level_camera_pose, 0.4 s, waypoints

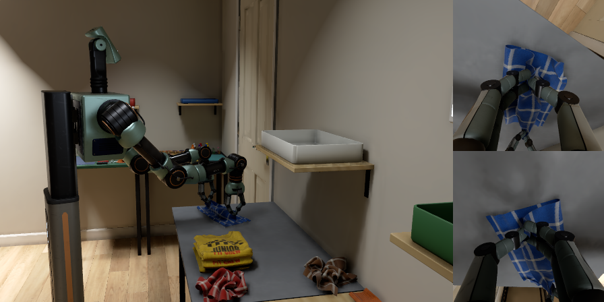R 37 599 1747, -4 100 8, -94 -1 -33, 0, tips 0 -10 144, 12 1 145, -12 1 147. L -89 599 1926, 11 98 -16, 80 1 60, 0, tips 0 8 146, 12 -4 146, -12 -5 147. Base. Camera 1413, 0 18 98, 100 -1 0
R509650687496600508406499467000t500500500i500500500m500500500 L478650731511598484580501560000t500500500i500500500m500500500 B500500500

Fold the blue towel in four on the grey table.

R512656688497600503406498467000t500522487i500484491m500481489 L480656732505599490580502560000t500474485i500519490m500521489
